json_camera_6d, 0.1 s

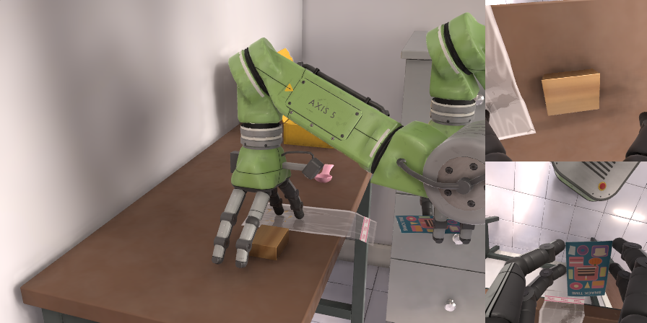R 306 79 804, 3 94 35, -12 35 -93, 58, tips 18 -8 147, 18 66 147, -18 66 147, -18 -8 147. L 30 120 784, 2 97 25, -47 23 -85, 126, tips 18 101 127, 18 -101 130, -18 -102 129, -18 100 130. Base. Camera 1175, -3 -94 -35
{"right": {"position": [0.306, 0.079, 0.804], "rotation": [0.992, 0.011, -0.126, -0.122, 0.350, -0.929], "gripper": 0.058, "thumb": [0.018, -0.008, 0.147], "index": [0.018, 0.066, 0.147], "middle": [-0.018, 0.066, 0.147], "ring": [-0.018, -0.008, 0.147]}, "left": {"position": [0.030, 0.120, 0.784], "rotation": [0.884, 0.102, -0.457, -0.468, 0.234, -0.852], "gripper": 0.126, "thumb": [0.018, 0.101, 0.127], "index": [0.018, -0.101, 0.130], "middle": [-0.018, -0.102, 0.129], "ring": [-0.018, 0.100, 0.130]}, "base": [0.000, 0.000, 0.000]}

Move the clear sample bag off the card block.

{"right": {"position": [0.306, 0.079, 0.804], "rotation": [0.992, 0.010, -0.127, -0.122, 0.350, -0.929], "gripper": 0.058, "thumb": [0.018, -0.008, 0.147], "index": [0.018, 0.066, 0.147], "middle": [-0.018, 0.066, 0.147], "ring": [-0.018, -0.008, 0.147]}, "left": {"position": [0.028, 0.120, 0.785], "rotation": [0.876, 0.114, -0.469, -0.482, 0.224, -0.847], "gripper": 0.126, "thumb": [0.018, 0.102, 0.126], "index": [0.018, -0.102, 0.128], "middle": [-0.018, -0.101, 0.129], "ring": [-0.018, 0.102, 0.128]}, "base": [0.000, 0.000, 0.000]}
